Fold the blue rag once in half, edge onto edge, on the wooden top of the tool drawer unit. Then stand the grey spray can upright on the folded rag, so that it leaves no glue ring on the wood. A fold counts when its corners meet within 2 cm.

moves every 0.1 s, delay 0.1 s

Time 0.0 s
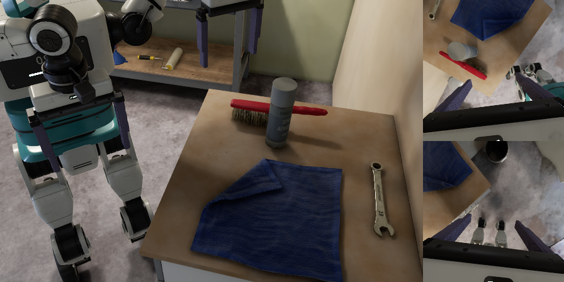C543 R441634380500600500411500454128e367581376 L511622454500600500411500454128e493568526

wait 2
L501501501499499500500
L502501503499498501500
L503502505498497502500
L504503506497497502500
L504505507496496503500
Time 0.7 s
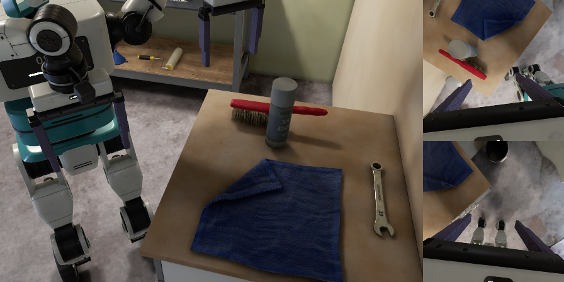C543 R441634380500600500411500454128e367581376 L512623455498600497413497451128e493570527

L505507508496495504500
L505508509495494504500
L504510508495494505500
L503512507495495506500
L503514504494495506500e508527514
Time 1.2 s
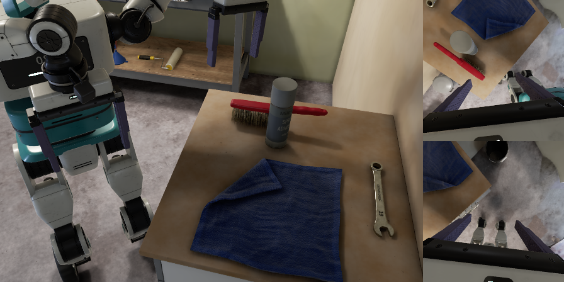C543 R441634380500600500411500454128e367581376 L515627460491599488419485444128e495578535

L501516502494496507500e510531512
L498518499494497508500e510531509
L496518495495497508500e511532506
L494518491495498508500e513533502
L492518488495500507500e514532498
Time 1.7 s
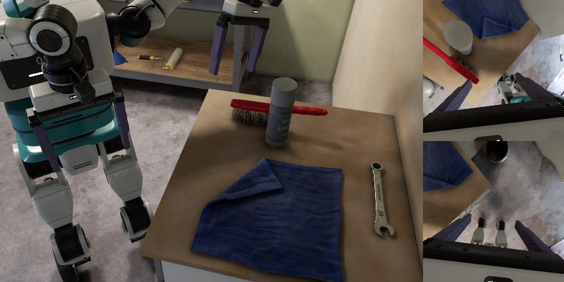C543 R441634380500600500411500454128e367581376 L514637459478594475426467441128e500595541

L490516484495502507500e515532494
L487514481496503507500e516530489
L485513478497505506500e517527484
L483511476498506504500e517522481
L482508476499506503500e516517480
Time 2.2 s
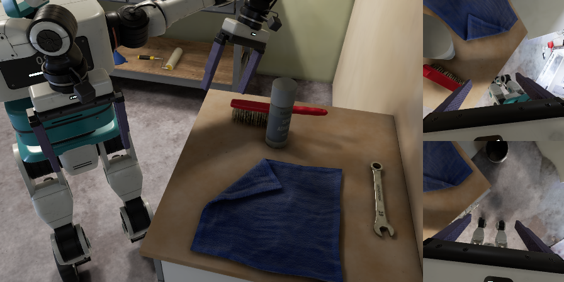C543 R441634380500600500411500454128e367581376 L506645447464588470428453449128e510613535

L482506476499506501500e516512477
L481504477499507500500e514508477
L482502478500507499500e513505475
L483500480501507497500e512501473
Re500498500 L484499482501507496500e510496475
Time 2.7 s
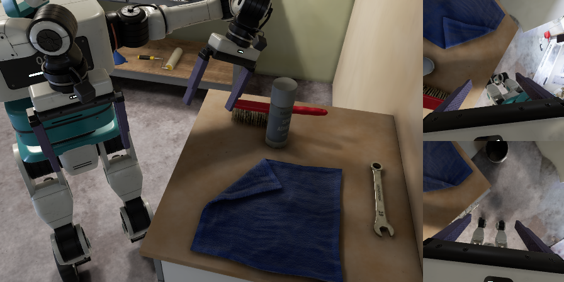C543 R441634380500600500411500454128e367581376 L497647436461588474422453458128e516617524

L486499484501506495500e507492477
Re500499501 L487497485501505494500e506488478
L489498488502505494500e505488479
L492497491502504494500e503487483
L494497493502503494500e502487486
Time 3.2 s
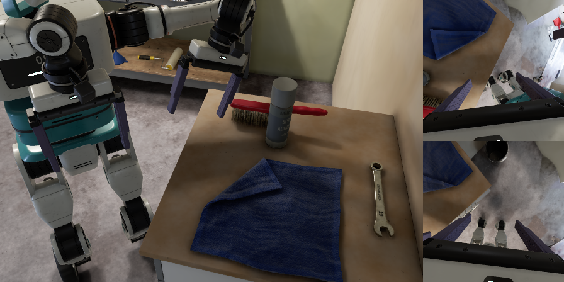C543 R441634380500600500411500454128e367580376 L490646429468593481414463465128e521613511

L496497494501502494500e501488490
L497498495501502495500e500488491
L498498496501501495500e499487492
L499498497501501496500
L499499498501501497500
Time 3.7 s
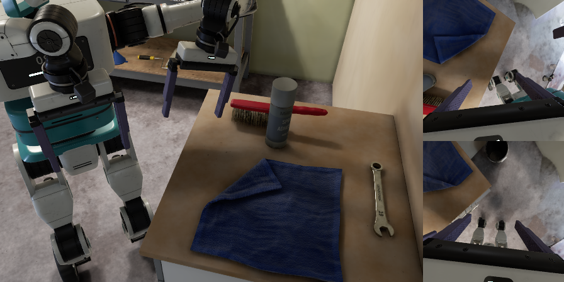C543 R441634380500600500411500454128e367580376 L489645426478596485409474468128e521605504

L500499499
L500500500500500499500
L500500500
hold
hold
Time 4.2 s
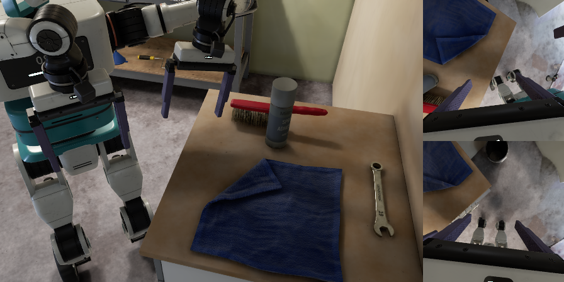C543 R441634380500600500411500454128e367580376 L489645425479597486408476468128e521605503

hold
L509505496500504499460
L520510491501508497460
L532516485501512496460
L540520481501515495500e501497484
L544523479500516494460
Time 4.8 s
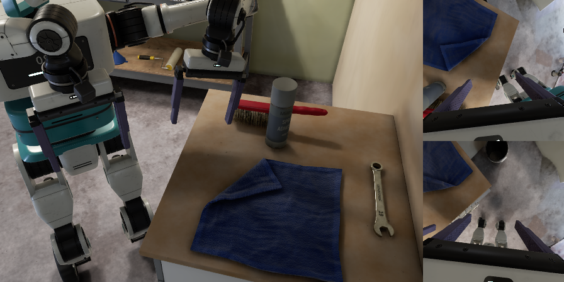C543 R441634380500600500411500454128e367580376 L499650421481598490404480481109e522605498

L546522479500517493460
L546523479501517493460
L546523478500517493460
L546523478500517493474
L545523479500517493500
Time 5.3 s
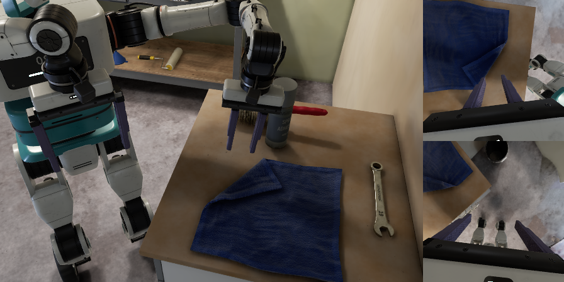C543 R441634380500600500411500454128e367580376 L523662409490599496401490512031e522606484

L541526481501517493500
L537528483501516494500e496505474
L529526486501513495500e496506477
L520520490500509496500e497505485
L511511495500505497500
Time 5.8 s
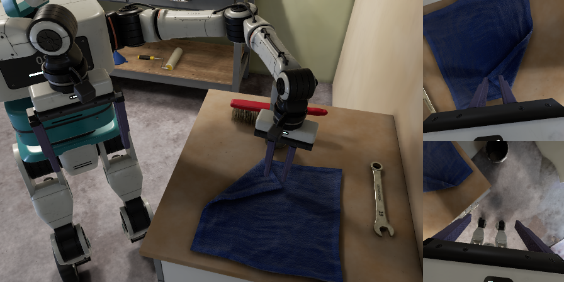C543 R441634380500600500411500454128e367580376 L542676401498600501408498539030e520609471

L504503498
hold
hold
L500501500
L500503500499500500500
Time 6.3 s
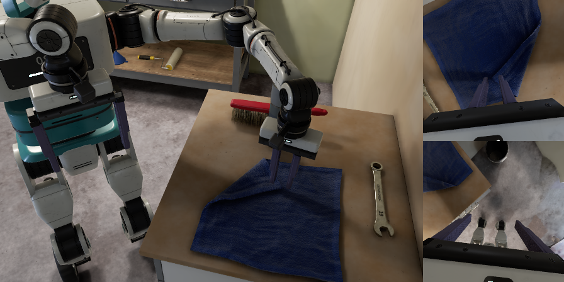C543 R441634380500600500411500454128e367580376 L544678400500600500409500542030e520609470

L500505500
L500505500
L500505500
L500505500
L500505500
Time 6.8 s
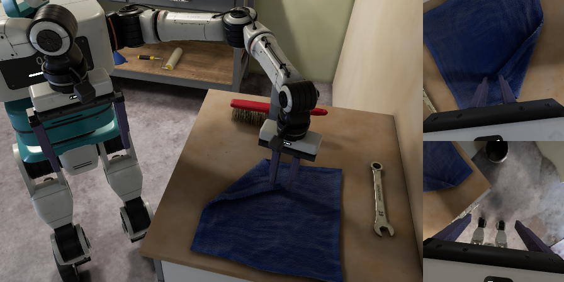C543 R441634380500600500411500454128e367580376 L544680400500600500409500542030e520610471

L499505500
L499506500
L500506500
L501505500
L500505500
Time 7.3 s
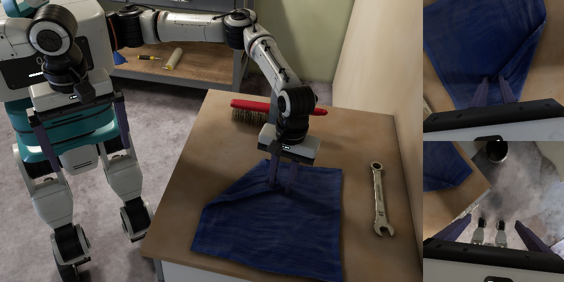C543 R441634380500600500411500454128e367580376 L544683400500600500409500542031e520611471

L500507500
L500500500
L500500500
hold
hold
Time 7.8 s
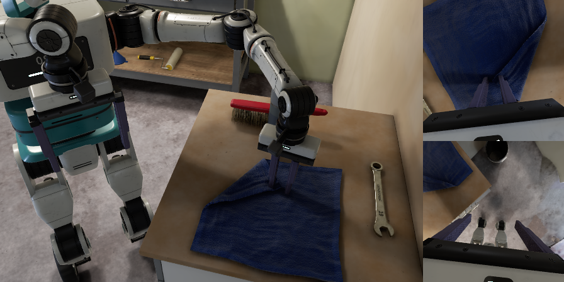C543 R441634380500600500411500454128e367580376 L544683400500600500409500542031e520612471

hold
hold
L500500500
L500500500500500499470
hold
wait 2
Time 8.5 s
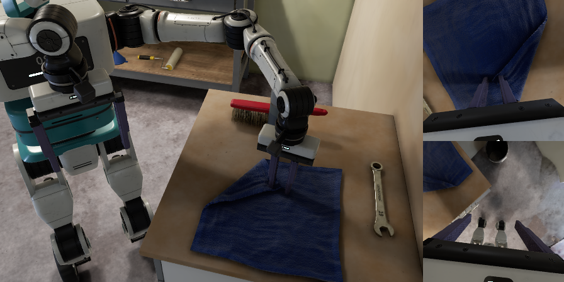C543 R441634380500600500411500454128e367580376 L544683400501600500409501542030e520611471

hold
hold
hold
hold
L503491499500497500500
L504483498500493501500
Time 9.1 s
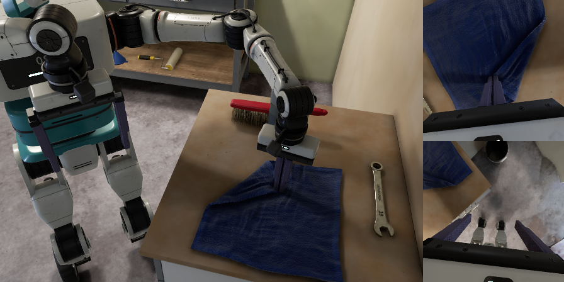C543 R441634380500600500411500454128e367580376 L544682400500600500408501540003e520611471

L504480497500493501500
L503483498500494500500
L502489499500496500500
hold
hold
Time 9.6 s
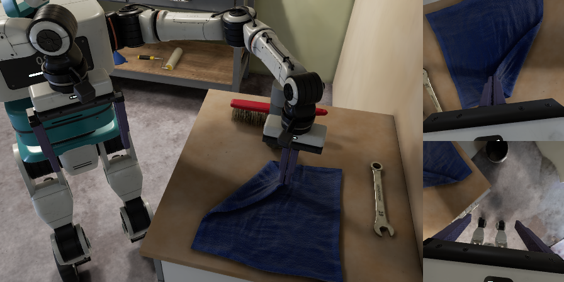C543 R441634380500600500411500454128e367580376 L546675399500600500405500532003e519609469

hold
L509497495500494499500
L519493490499488498500
L526491488498484498500
L529490490498483497500
L529491496498483496500
